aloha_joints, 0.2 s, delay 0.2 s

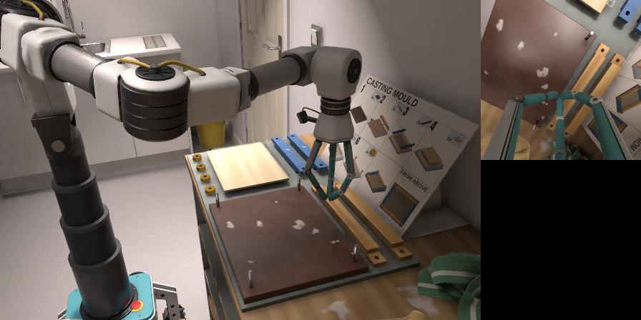R joints 71 56 -75 89 79 -89 31, 607 -411 957, 0 0 -100, 100 0 0, 3, tips 0 -13 200, 5 3 201, -5 0 200. Torso joints 449. Base. Camera 236 -1099 1459, 21 86 -47, 96 -27 -6
[1.239, 0.982, -1.309, 1.547, 1.383, -1.548, 0.541, 0.01, 0.000, -0.013, 0.200, 0.005, 0.003, 0.201, -0.005, 0.000, 0.200, 0.449, 0.000, 0.000, 0.000]

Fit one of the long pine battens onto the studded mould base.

[1.240, 0.963, -1.310, 1.517, 1.379, -1.545, 0.529, 0.22, 0.000, -0.028, 0.200, 0.025, 0.014, 0.200, -0.024, 0.014, 0.199, 0.449, 0.000, 0.000, 0.000]
